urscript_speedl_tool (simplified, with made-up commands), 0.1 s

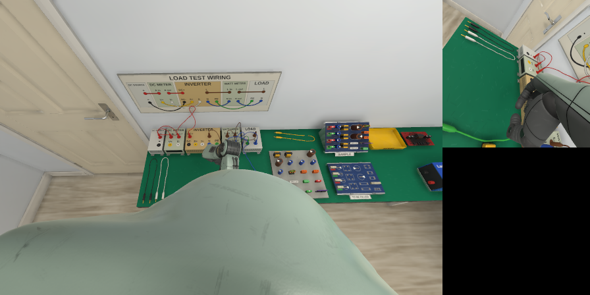R -35 877 388, 18 98 5, -87 14 47, 4, tips 23 40 129, 24 73 130, 8 52 89, -14 48 80. Base. Head 15 61. Camera 1001, 0 88 48, 100 0 0

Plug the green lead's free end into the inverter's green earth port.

speedl(in_tool([0.088, -0.020, 0.052, -0.11, 0.59, -0.29]), a=5)
rq_move(246)
set_thumb([0.000, 0.000, 0.000])
set_index([0.000, 0.000, 0.000])
set_middle([0.000, 0.000, 0.000])
set_ring([0.000, 0.000, 0.000])
set_base([0.000, 0.000, 0.00])
set_head([0.00, 0.00])
